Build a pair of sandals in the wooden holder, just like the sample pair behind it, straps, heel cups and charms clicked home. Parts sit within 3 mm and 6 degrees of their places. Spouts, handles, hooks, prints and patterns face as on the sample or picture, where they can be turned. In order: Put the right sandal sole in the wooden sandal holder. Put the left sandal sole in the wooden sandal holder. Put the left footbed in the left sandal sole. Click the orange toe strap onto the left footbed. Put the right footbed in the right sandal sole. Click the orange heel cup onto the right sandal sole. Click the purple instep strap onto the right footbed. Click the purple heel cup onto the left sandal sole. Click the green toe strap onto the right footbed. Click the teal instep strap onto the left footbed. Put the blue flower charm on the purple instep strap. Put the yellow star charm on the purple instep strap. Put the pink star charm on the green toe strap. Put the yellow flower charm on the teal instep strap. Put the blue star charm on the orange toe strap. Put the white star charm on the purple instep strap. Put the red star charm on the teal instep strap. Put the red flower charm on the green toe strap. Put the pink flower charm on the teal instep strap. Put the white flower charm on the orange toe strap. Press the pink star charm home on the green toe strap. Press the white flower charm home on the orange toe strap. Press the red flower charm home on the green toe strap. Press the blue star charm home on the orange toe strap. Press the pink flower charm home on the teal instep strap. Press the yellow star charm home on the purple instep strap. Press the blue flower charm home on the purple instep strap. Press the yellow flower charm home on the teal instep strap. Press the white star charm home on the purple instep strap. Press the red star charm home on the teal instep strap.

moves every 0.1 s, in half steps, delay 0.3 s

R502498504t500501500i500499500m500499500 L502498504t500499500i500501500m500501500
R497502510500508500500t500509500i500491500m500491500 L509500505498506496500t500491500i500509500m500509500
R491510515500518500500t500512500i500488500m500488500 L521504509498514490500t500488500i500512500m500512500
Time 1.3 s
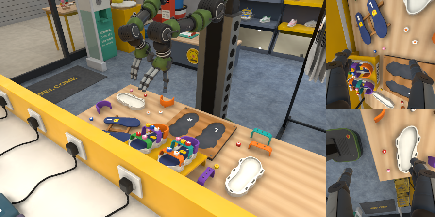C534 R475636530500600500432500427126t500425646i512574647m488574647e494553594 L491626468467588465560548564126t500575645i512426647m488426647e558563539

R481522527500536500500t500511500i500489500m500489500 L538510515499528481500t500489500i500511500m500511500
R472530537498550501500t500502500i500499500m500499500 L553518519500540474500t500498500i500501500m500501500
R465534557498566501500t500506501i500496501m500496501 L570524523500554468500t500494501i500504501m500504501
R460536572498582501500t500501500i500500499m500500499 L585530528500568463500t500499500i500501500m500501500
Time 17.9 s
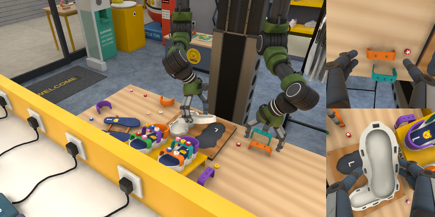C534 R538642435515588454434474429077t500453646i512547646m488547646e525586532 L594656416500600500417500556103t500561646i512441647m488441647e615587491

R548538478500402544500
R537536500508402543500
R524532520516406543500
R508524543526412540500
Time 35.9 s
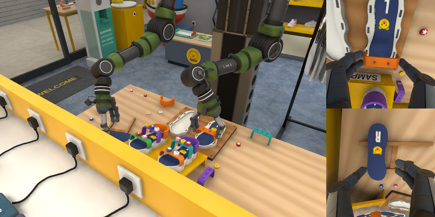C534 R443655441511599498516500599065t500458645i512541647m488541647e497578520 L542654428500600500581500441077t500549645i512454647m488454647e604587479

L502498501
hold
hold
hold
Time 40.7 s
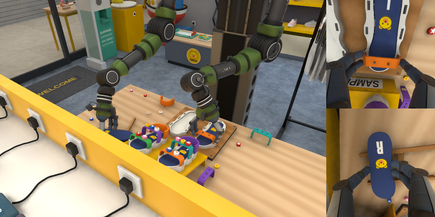C534 R443660441500600498521502598044t500469645i512529647m488531647e501580522 L542658428499600501580501440080t500550644i512453646m488453646e603587479

R563476530479408506500 L502472501498498501500t500506501i500492500m500492500
R567478531478400510500 L506462498496486507500t500502501i500496500m500496500
R566480529479398514500 L512456497492472515500t500499501
R566484527480396518500 L518458491489452526500
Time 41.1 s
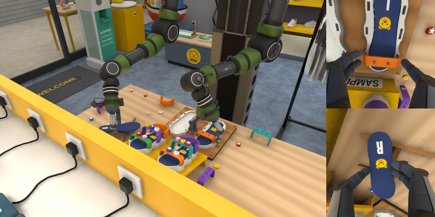C534 R452656445500599488475512596044t500469645i512529647m488531647e506583530 L542656428500600501580501440097t500558645i512444646m488444646e603587479

R565486525481396520500 L523462487489436534500
R565490523482398524500 L528468482493420541500
R564492521480398526500 L527472478498410546500
R562494522481400528500 L526478474507404546500
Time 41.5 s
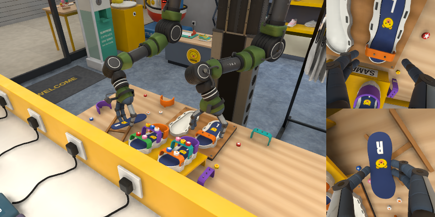C534 R463653450501597475421516559044t500469645i512529647m488531647e509585534 L544649427486599493592510462097t500558645i512444646m488444646e609588482

R562494520481400530500 L525484470515402546500
R561498518483402534500 L521488465523404545500
R560498514483402536500 L521492463529406544500
R558498515484402538500 L518492460537406542500
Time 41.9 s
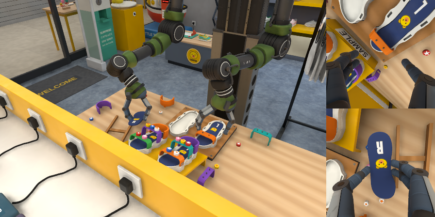C534 R475651453503594465400503500044t500469645i512529647m488531647e513586536 L548644422466592481591537518096t500557645i512444646m488444646e616588486

R558498513484402540500 L516492460542408540500
R560498512485404544500 L513492457546410537500
R562498512488404545500 L510492456552410535500
R563498511490406546500 L508490454555412532500
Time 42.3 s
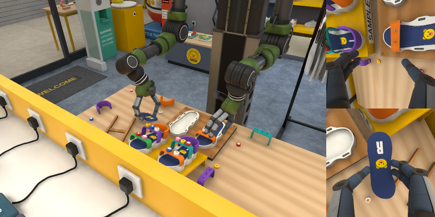C534 R485651455505590457421477444044t500469645i512529647m488531647e518587540 L551643414455586477551547572096t500557645i512444646m488444646e615588486

R563500511495406547500 L505490453558412529500
R565500511499406548500 L503492453561414524500
R570500511503406549500 L502492454564414519500
R576500512512408549500 L498492455565416515500
